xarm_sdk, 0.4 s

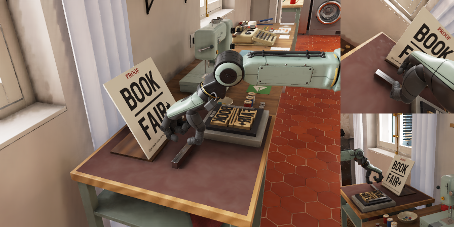R 755 -31 43, 0 -1 -100, 96 -28 0, 14, tips 22 33 129, 23 80 131, 8 52 90, -13 49 80. Base. Camera 633 657 484, 20 -88 -44, -98 -19 -6
arm.set_servo_cartesian([755.0, -31.2, 43.0, 180.0, 0.3, 73.9])
arm.set_gripper_position(106)
arm.move_thumb(22.3, 32.8, 128.8)
arm.move_index(23.0, 80.1, 130.6)
arm.move_middle(8.0, 52.4, 89.5)
arm.move_ring(-13.3, 48.5, 79.6)
base.move(0.0, 0.0, 0.0)

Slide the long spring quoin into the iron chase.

arm.set_servo_cartesian([755.5, -29.3, 38.9, 180.0, 0.3, 73.4])
arm.set_gripper_position(107)
arm.move_thumb(22.4, 32.7, 128.8)
arm.move_index(22.8, 80.5, 130.5)
arm.move_middle(8.0, 52.7, 89.1)
arm.move_ring(-13.3, 48.5, 79.7)
base.move(-0.1, 0.0, 0.0)
